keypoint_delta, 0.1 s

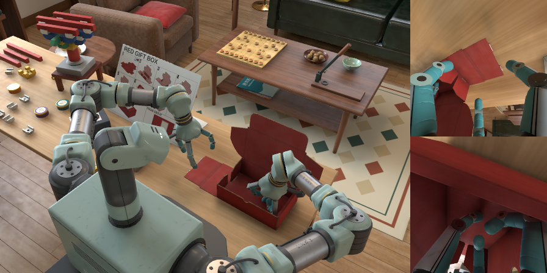R 206 1048 842, -13 96 24, -74 6 -66, 10, tips 0 1 146, 16 10 108, -16 10 109. L -29 963 982, 26 96 -7, -77 26 58, 106, tips 0 63 147, 52 -30 147, -51 -30 147. Base. Camera 1806, 0 67 74, 100 0 0

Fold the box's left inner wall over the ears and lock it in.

R500510500505501503492501491t500485507i500500500m500500500 L501503503514495488485503508t500493500i490506500m510506500
